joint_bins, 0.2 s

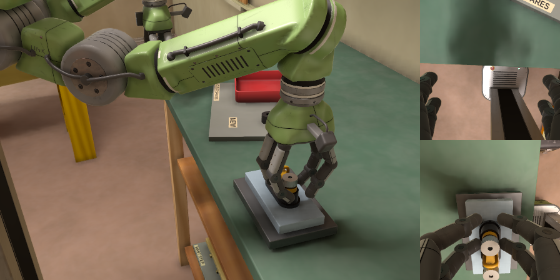R joints 33 -11 73 49 123 145 -88, 446 -430 83, 0 0 -100, -100 3 0, 18, tips 19 -17 146, 18 17 147, -18 19 147, -18 -19 147. L joints -9 -53 86 82 114 155 -147, 356 154 96, 0 0 -100, 0 -100 0, 126, tips 18 74 147, 18 -74 147, -18 -74 147, -18 74 147. Torso joints 844. Base. Camera 168 -927 491, 24 83 -50, 95 -30 -3

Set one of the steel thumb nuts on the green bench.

128 128 131 126 126 130 126 36 128 128 128 128 128 128 128 128 128 128 129 128 128 128 128 128 128 128 128 255 128 128 128 128 128 128 128 128 128 128 128 128 128 128 128 128
